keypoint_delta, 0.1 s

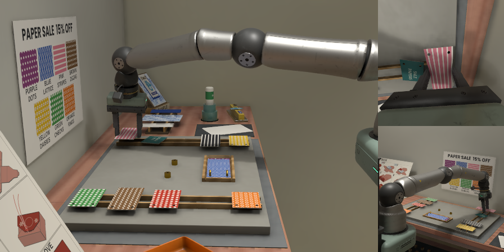R -187 365 1378, -3 98 17, -100 -4 7, 56. Base. Camera 422, 0 24 97, 100 1 0

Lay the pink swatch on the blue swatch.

R519489480496501501505501500 B500500500
